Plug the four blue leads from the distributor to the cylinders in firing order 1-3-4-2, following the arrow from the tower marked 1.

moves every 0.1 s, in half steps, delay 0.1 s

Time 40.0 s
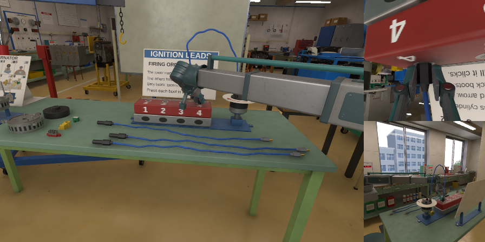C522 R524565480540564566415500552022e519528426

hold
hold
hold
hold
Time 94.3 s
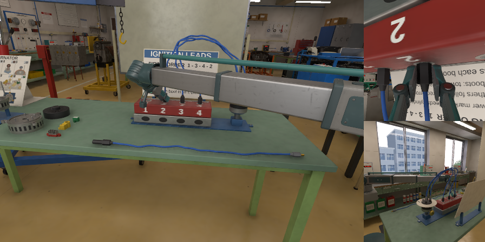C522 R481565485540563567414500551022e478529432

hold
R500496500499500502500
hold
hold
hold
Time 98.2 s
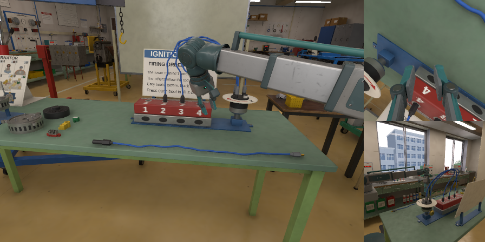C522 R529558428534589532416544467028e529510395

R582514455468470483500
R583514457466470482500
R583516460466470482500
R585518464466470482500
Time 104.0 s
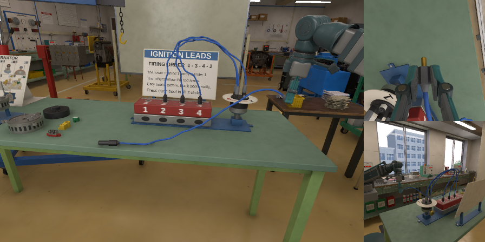C522 R597543424499598518456516412018e607495392

R467482573521516541500
R466488575521518541500
R466490577520518543500
R465492579520516543500
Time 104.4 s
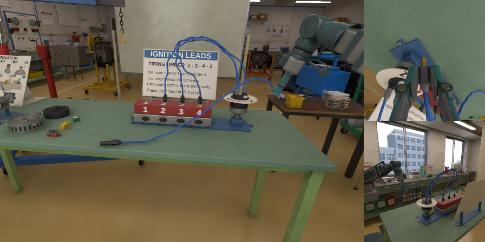C522 R592540436479593531444514418018e612495396

R465492582521516541500
R463492585521516541500
R461494588521518541500
R458498594520518540500
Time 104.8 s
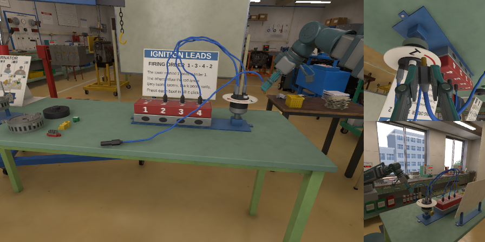C522 R586539450462582543434509425018e615499402

R456506597520516540500
R460522585517514533500
R466534567513510525500
R480530540
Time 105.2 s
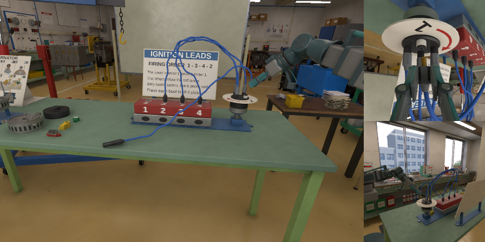C522 R579540465450567555427502432018e615505409

R488520519
hold
hold
hold
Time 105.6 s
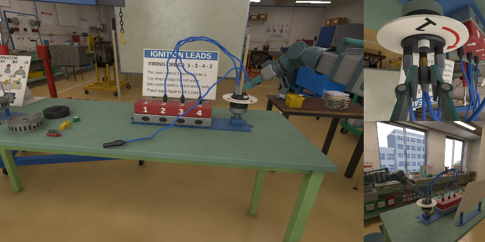C522 R577543469449564557426500433018e614511412

hold
hold
hold
R500506500499502502500
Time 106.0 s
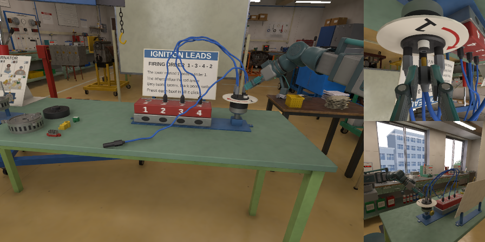C522 R577544469449564557426500433018e614511412

R500512500498502503500
R500518500
R500520500
R500518500
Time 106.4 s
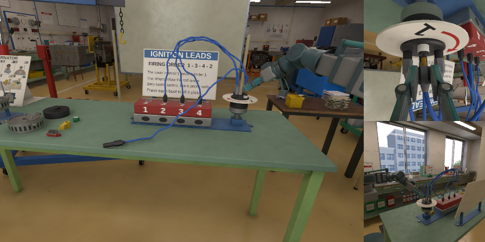C522 R577546469448564557425499434018e614512412

R500514500
hold
R500506500
hold
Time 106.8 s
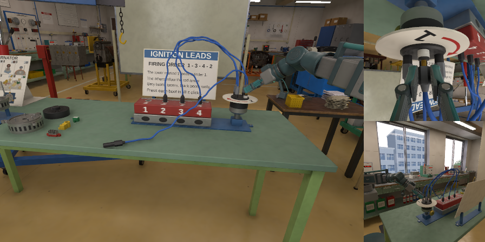C522 R577547468448563557425499434018e614514412

hold
R500506500
R500510500
R500518500
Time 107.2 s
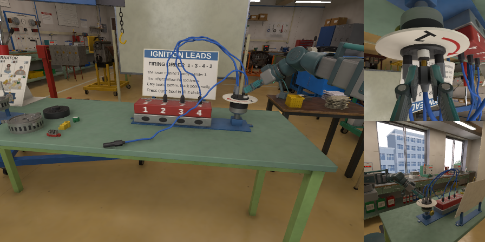C522 R577547468448563557425499434018e614514412

R500522500
R500522500
R499522502
R499518502
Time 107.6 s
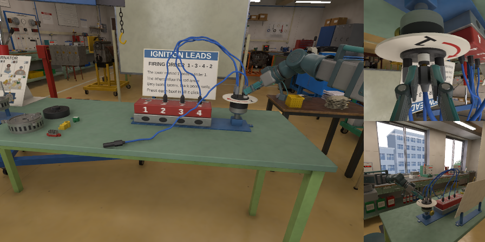C522 R577549468448562558425499434018e614516412

R499508502
R499504502
R499500502
R500498500
hold
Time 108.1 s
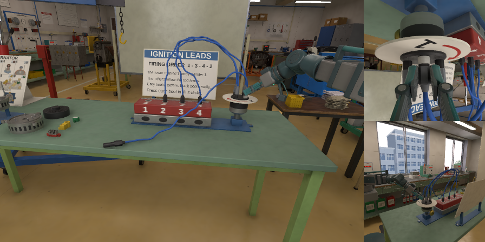C522 R577550468448563558425499434018e614516412

hold
R500498500
hold
R500496500
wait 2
R500496500502502501513
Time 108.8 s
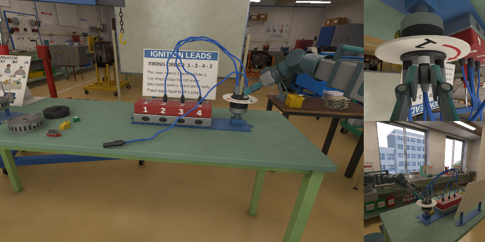C522 R577550469448564557425499434018e614516412

hold
hold
R500500500500500500500
R502498497
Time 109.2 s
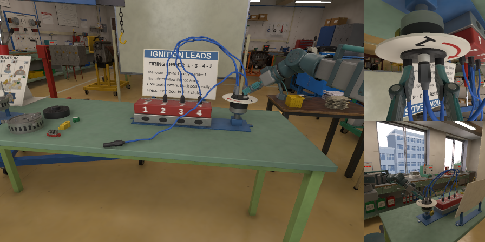C522 R577549469449563558425499434031e614516412

R508490489
R517478478
R522466464497502500500
R510460447492506501500
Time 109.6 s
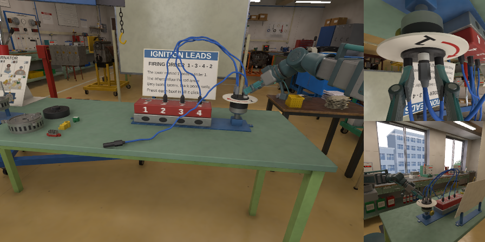C522 R578548467449564558425499434031e615515411

R483462429482514504500
R450468417475520506500
R424478415468526509500
R409488418464530508500
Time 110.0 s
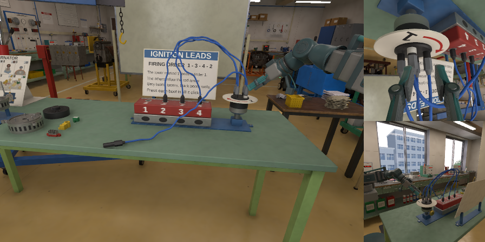C522 R577541457451567555421492439031e613508402

R402496428463532509500
R402502438461532508500
R402504448461532508500
R402508458461530508500
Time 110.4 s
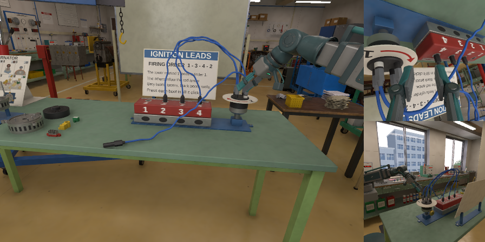C522 R562540444457576549413478457031e598503395

R401512465463530509500
R402514470462530511500
R405514476462532511500
R406516478460532510500
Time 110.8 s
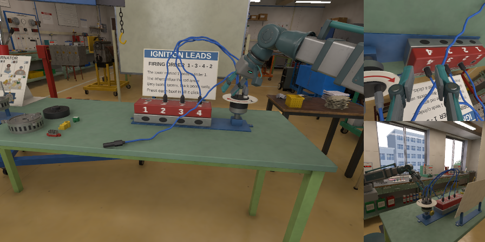C522 R545542438460583539408466479031e582501396

R409518481461532508500
R408518482461530508500
R408518485461530508500
R408520488461530508500
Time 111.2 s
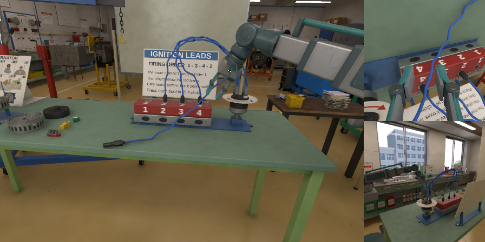C522 R530545435462588527409460504031e567500401

R409520491461530508500
R409520491463532509500
R409520491463532509500
R407520490462532511500
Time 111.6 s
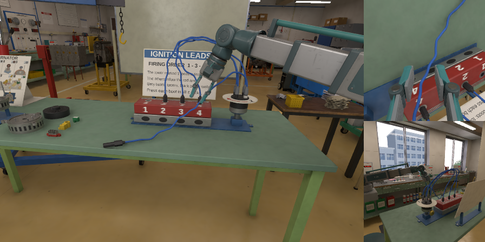C522 R515548433462591514413459529031e554501407

R406522491462530511500
R406522491461530508500
R404522490461530508500
R403526489461530508500
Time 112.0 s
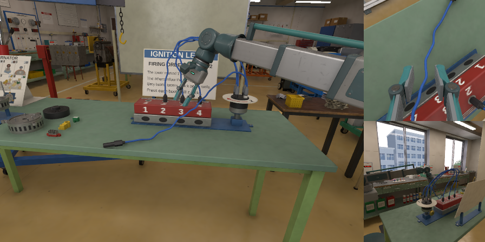C522 R500551432458591502423463552031e541504413

R402528490463532509500
R400532489463532509500
R397536487463532509500
R394544484462530511500
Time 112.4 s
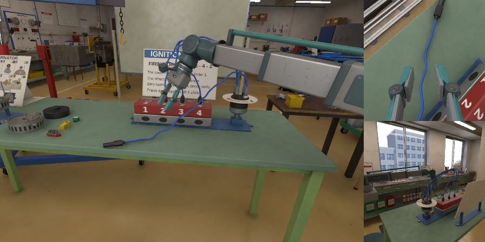C522 R484556430453588490436474572031e528509418

R392552483462532511500
R392564480463530509500
R393574476463530509500
R404580474470526507500
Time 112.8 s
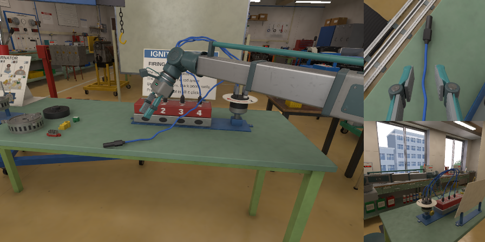C522 R466564428446582481451488586031e515519422

R423580476478518506500
R446562482488510503500
R471538488
R488516496
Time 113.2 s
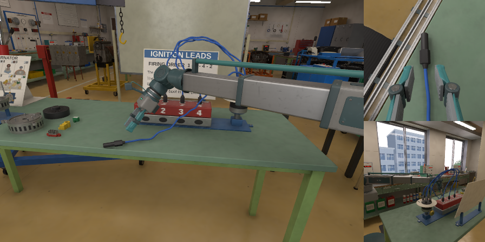C522 R452577424441577476462499592031e505532421

hold
hold
hold
hold
hold
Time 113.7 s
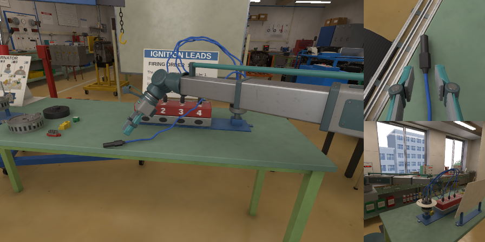C522 R450579423440577476462500593031e504534421

R490508497
R479516491
R467532487
R461542485500498500500
R468546489
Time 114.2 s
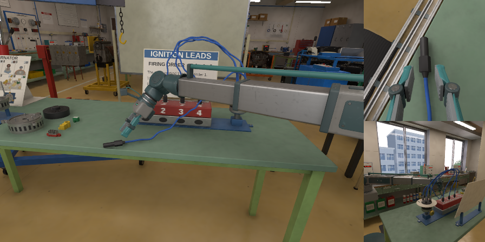C522 R448581422440577476462500593031e501536420

R480544493
R492536497
R497524498
R498514499
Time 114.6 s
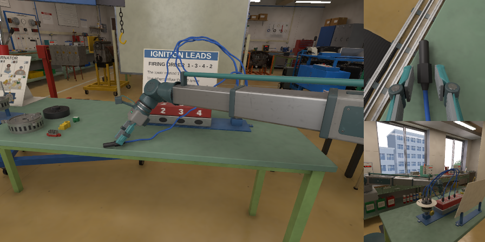C522 R444588421441577475462500592031e497543420

hold
hold
hold
hold
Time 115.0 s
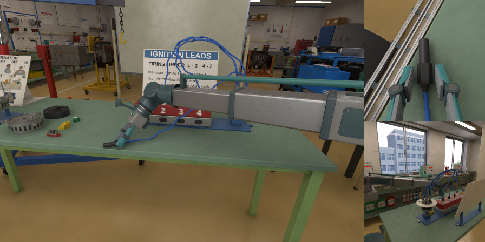C522 R444590420441577475462500592031e497544419

hold
hold
hold
R502502501
hold
hold
R500500500
hold
hold
R500500500500500500469
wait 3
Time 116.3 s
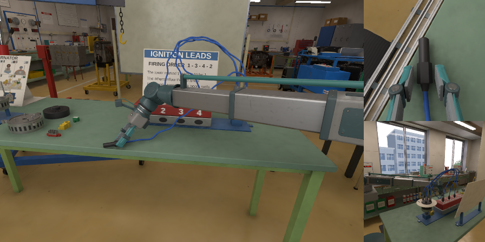C522 R444590421441577475462500592030e497544420

hold
hold
R500494500
R503484500
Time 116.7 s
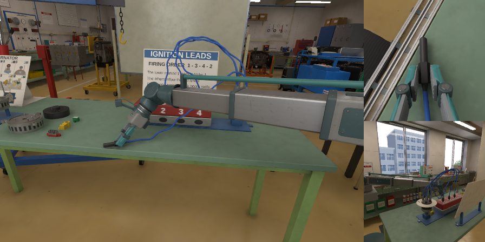C522 R444590421441577475462500592016e497544420

R508464499501500498500
R516442499504498495500
R522420501510496490500
R528406503519492479500
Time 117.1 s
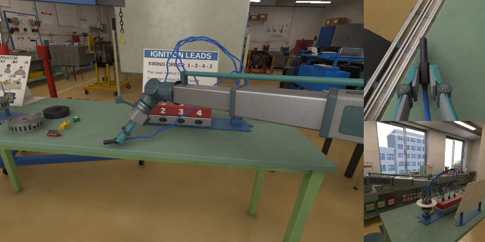C522 R445586420441577476461500592015e498540419

R528400509525488471500
R528402516529486465500
R528410526531486463500
R525420537531486463500
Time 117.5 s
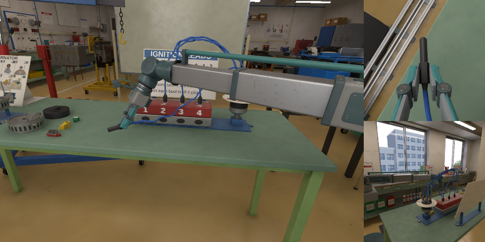C522 R449570422454587483456494590015e496521417

R522428547532486464500
R519438555532484464500
R517448561532484461500
R516456565532486461500
